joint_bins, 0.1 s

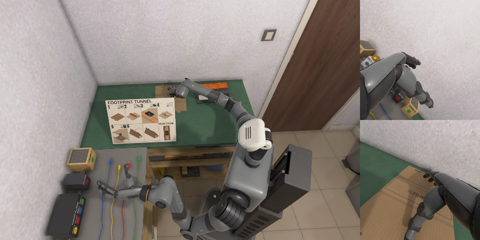R joints 32 60 -12 76 -148 70 -107, 688 -471 879, 33 12 -94, 47 -88 6, 96, tips 17 -36 107, 32 130 106, 6 131 107, -20 131 104. L joints 22 16 7 138 -6 -69 105, 560 304 1224, 90 -44 5, -43 -90 -5, 96, tips 17 13 122, 29 -106 123, 6 -107 125, -18 -107 121. Torso joints 570. Base. Camera 161 502 2026, 26 -56 -79, -92 -40 -2

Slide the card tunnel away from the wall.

128 128 128 128 128 128 128 255 128 128 128 128 128 128 128 128 128 128 128 128 128 128 128 128 128 128 128 255 128 128 128 128 128 128 128 128 128 128 128 128 128 128 128 128
